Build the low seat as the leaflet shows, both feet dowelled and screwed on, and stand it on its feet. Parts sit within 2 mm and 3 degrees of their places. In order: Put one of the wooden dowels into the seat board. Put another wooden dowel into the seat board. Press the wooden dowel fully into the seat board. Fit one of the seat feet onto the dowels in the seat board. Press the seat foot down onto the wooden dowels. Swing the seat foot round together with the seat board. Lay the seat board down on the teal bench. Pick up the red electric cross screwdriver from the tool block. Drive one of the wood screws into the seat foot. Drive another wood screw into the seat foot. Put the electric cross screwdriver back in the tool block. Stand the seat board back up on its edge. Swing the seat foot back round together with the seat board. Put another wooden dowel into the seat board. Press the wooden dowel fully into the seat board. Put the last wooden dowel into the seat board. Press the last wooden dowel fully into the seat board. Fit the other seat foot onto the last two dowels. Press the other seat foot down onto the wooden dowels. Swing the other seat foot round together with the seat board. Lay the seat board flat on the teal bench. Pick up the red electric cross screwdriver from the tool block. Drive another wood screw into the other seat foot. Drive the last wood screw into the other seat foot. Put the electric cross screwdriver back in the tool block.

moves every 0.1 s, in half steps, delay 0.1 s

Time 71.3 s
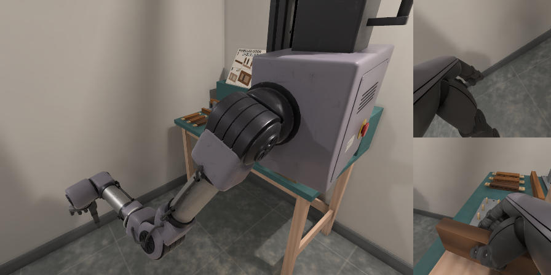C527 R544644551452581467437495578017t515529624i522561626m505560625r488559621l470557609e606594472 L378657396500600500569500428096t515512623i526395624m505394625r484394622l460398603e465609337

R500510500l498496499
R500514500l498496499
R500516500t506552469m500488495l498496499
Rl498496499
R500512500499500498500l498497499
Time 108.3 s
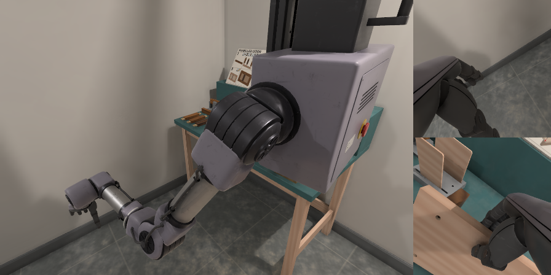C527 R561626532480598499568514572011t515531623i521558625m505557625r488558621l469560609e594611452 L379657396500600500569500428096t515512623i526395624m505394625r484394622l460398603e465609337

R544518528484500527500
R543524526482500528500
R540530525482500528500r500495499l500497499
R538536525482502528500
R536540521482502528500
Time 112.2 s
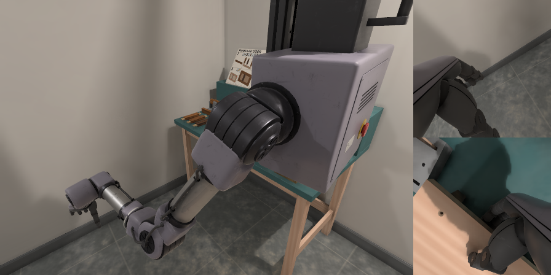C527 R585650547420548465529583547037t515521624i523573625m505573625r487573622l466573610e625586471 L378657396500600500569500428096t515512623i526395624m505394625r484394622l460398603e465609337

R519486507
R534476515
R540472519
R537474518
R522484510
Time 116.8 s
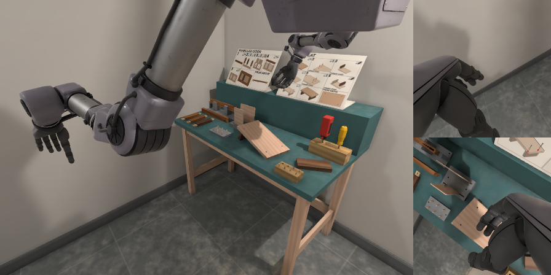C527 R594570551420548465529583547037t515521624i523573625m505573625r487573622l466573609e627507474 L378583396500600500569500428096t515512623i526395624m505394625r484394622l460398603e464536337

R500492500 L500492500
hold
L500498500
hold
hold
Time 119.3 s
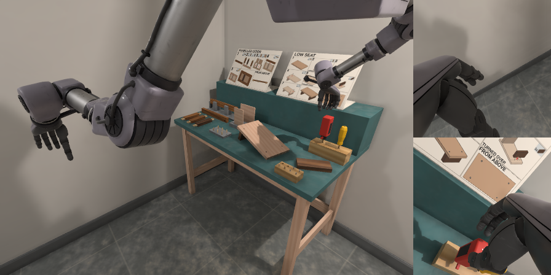C527 R647598507498600496581504558037t515521624i523573625m505573625r487573622l466573609e662499439 L379581396500600500569500428096t515512623i526395624m505394625r484394622l460398603e465533337

R527516477
R510506493502498499500
hold
R500500500
hold
Rt500496501i500504502m500502501r500499499
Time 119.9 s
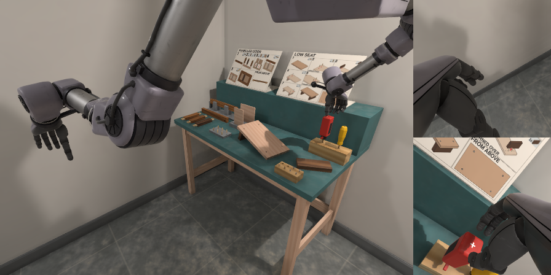C527 R652601503500600500579500561037t515521624i523573625m505573625r487573622l466573609e664500433 L379581396500600500569500428096t515512623i526395624m505394625r484394622l460398603e465533337

Rt500487502i501515503m500510502r501487493l501495499
Rt500476501i502524501m500522502r502470475l504478490
Rt500472498i502523498m500528499r502468456l507464469
Rt500479497i502518497m500523498r501482458l505472458
Rr500496471l502487463
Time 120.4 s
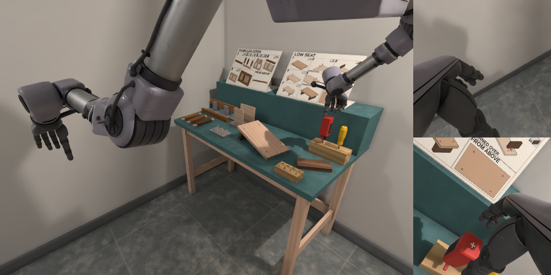C527 R652601503500600500579500561081t515499626i525596627m505593627r489544597l471550598e664500433 L379581396500600500569500428096t515512623i526395624m505394625r484394622l460398603e465533337

Rr500500489l500498482
Rr500500494l500500492
hold
Rl500501497
hold
hold
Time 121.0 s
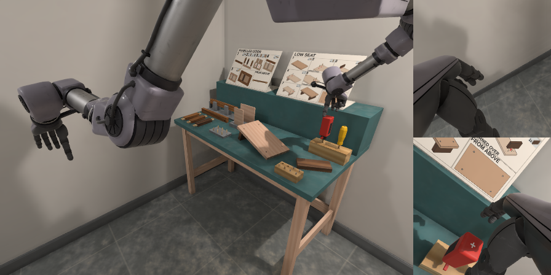C527 R652601503500600500579500561096t515488623i526605624m505606625r489540567l473538559e664500433 L379581396500600500569500428096t515512623i526395624m505394625r484394622l460398603e465533337

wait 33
R500518500502500499500t500506501i500495501m500499500
R500536500t500510501i499492501m500495500
R499548498t500512501i499489501m500492500
R500546500t500511500i499490500m500490500
R501542497t500507500i499490500m500489500
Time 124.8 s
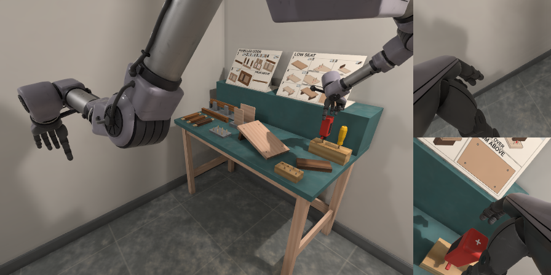C527 R652607503500600500579500561087t515497624i525597625m505601625r489540567l473538559e660508428 L378581396500600500569500428096t515512623i526395624m505394625r484394622l460398603e465533337

R499536498t500507500i500495500m500489500
R500530500t500505500i500495500m500495500
R500526500i500497500m500495500
R502524499t500506500i500498500m500498500r500500499
R502524499t500516499i500494500m500493499r500500497l500500498
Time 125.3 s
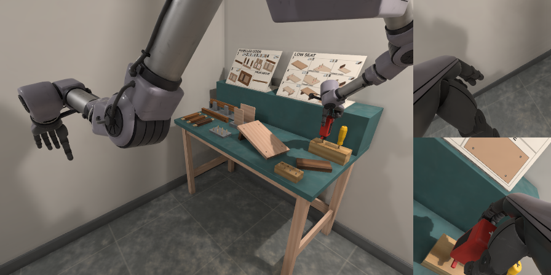C527 R652615503500600500579500561066t515507624i524587625m505589625r489540567l473538559e653518425 L379581396500600500569500428096t515512623i526395624m505394625r484394622l460398603e465533337

R500522500t500500501i500499500m500498500r500500499l500499500
R498522501t500496500r500500501l500500501
R498514501l500500501
hold
hold
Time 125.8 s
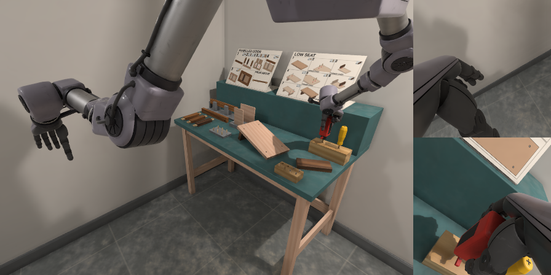C527 R652621503500600500579500561060t515509624i524585625m505585625r489540566l473538560e648523424 L378581396500600500569500428096t515512623i526395624m505394625r484394622l460398603e465533337

hold
Rt500505500i500497500m500497500
Rt500506500i500495500m500495500
Rt500506500m500495500
Rt500505500i500495500m500495500
Rt500504500i500495500m500495500
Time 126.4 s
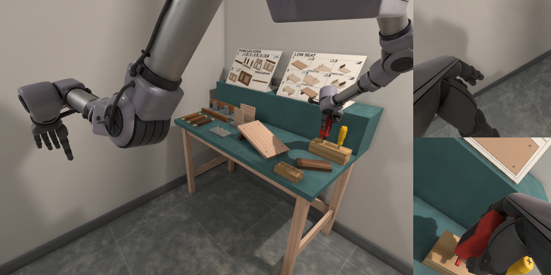C527 R652621503500600500579499561051t515514624i524580625m505581625r489540566l473538559e648523424 L379581396500600500569500428096t515512623i526395624m505394625r484394622l460398603e465533337

Rt500504500i500495500m500495500
Rt500503500i500495500m500495500
Rt500503500i500495500m500495500
Rt500503500i500498500m500498500
Rt500504500i500501500m500501500
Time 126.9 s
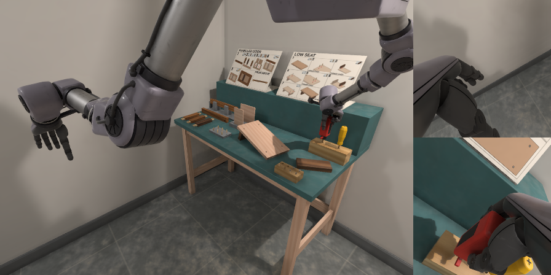C527 R653621503500600500579499561040t515519624i523574626m505574625r489540566l473538559e648523424 L379581396500600500569500428096t515512623i526395624m505394625r484394622l460398603e465533337

Rt501511498i500494499m500494498r500500499l500500499
Rt502524494i499487497m500487496r500500497l500500497
Rt503533489i498480495m500481494
Rm500483494r500500497
Rt503534489i498481495m500482494r500500497l500500498
Rl500500498
Rt503534488r500500497l500500498
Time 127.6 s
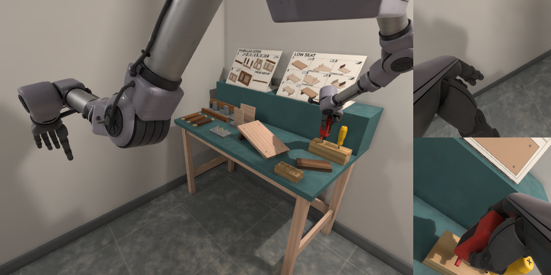C527 R652621503500600500579499561036t515521624i523572625m505572625r489540562l473538556e648523424 L379581396500600500569500428096t515512623i526395624m505394625r484394622l460398603e465533337

Rr500500497l500500498
hold
R502492499r500501497l500501498
R500478500
R501460502
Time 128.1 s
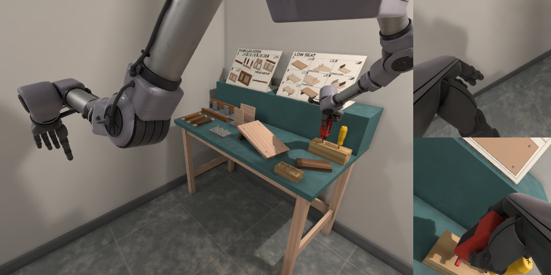C527 R652621503500600500579500561036t515521624i523572625m505572625r489540559l473538553e649523424 L378581396500600500569500428096t515512623i526395624m505394625r484394622l460398603e465533337

R501448502r500501499l500501499
R503440501
R501440502
R501440502500500500500t504534488r500501499l500501499
R500438500
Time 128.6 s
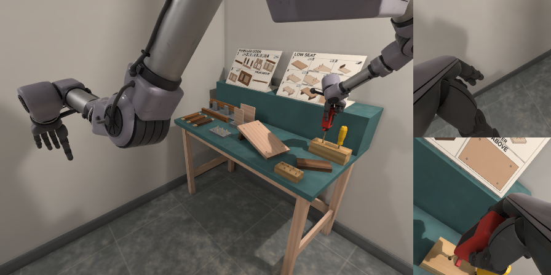C527 R653609503500600501579499561036t515521624i523572625m505572625r488542557l472539552e659511427 L379581396500600500569500428096t515512623i526395624m505394625r484394622l460398603e465533337

R488444488500496500500
R464460470498490501500
R440480451499484503500
R425496438501480502500
R420506431501478502500
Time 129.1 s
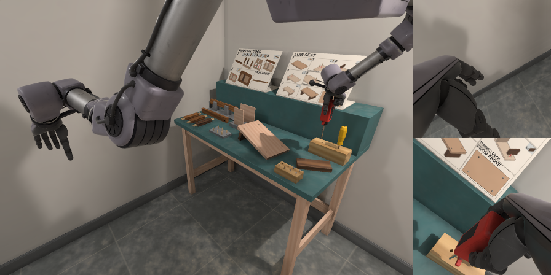C527 R646597497500600501575499566036t515521624i523572625m505572625r488543556l472540551e666495432 L379581396500600500569500428096t515512623i526395624m505394625r484394622l460398603e465533337

R414510427501478502500
R418508432501478502500
R417510430501476502500
R417508430501476502500
R416508428501478502500
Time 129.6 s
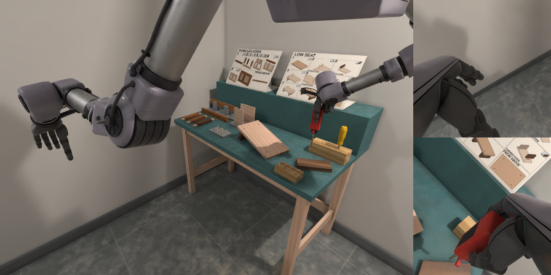C527 R625599480499600502561499580036t515521624i523572625m505572625r488543556l472540551e660512407 L379581396500600500569500428096t515512623i526395624m505394625r484394622l460398603e465533337

R415508429502478504500
R417510430502478504500
R423512434501478502500
R429516440501480502500
R446524454499484503500
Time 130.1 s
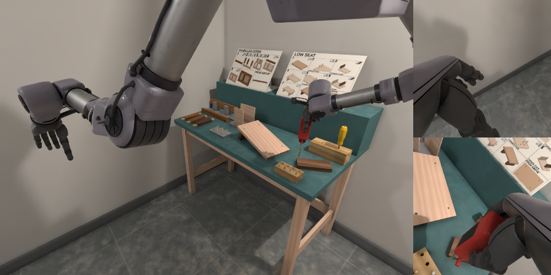C527 R602602460498600502542499591036t515521624i523572625m505572625r488543556l472540551e642523379 L379581396500600500569500428096t515512623i526395624m505394625r484394622l460398603e465533337

R475528479
R498522496
R503510501
hold
hold
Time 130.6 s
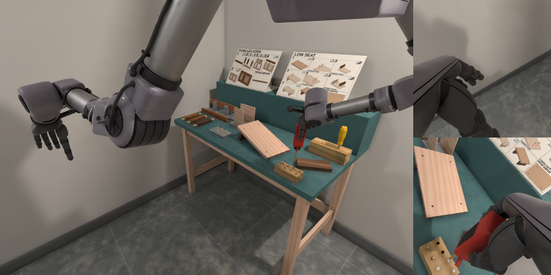C527 R597608456497600502537500593036t515521624i523572625m505572625r488543556l472540551e633526372 L379581396500600500569500428096t515512623i526395624m505394625r484394622l460398603e465533337

R501502502
R501506502497500499500
R502508504
R500508504497500499500
R501508502497500499500
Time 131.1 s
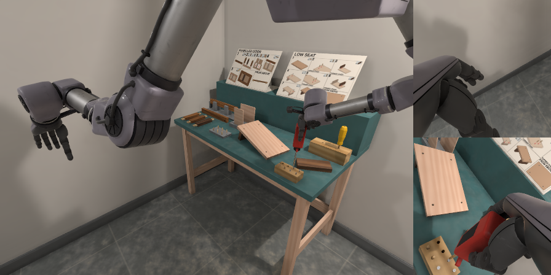C527 R597609456497600501537501593036t515521624i523572625m505572625r488543556l472540551e633526373 L378581396500600500569500428096t515512623i526395624m505394625r484394622l460398603e465533337

R500506500
R500504500
R500504500
R500504500
R500504500
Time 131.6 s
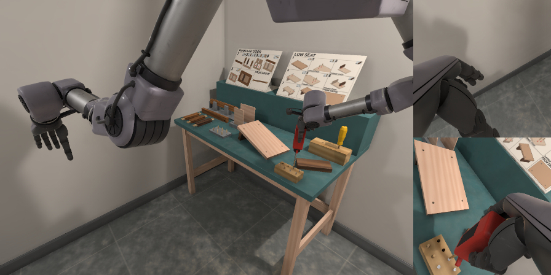C527 R597611456497600500537501593036t515521624i523572625m505572625r488543556l472540551e632527374 L378581396500600500569500428096t515512623i526395624m505394625r484394622l460398603e465533337

R500506500
R500508500
hold
hold
hold
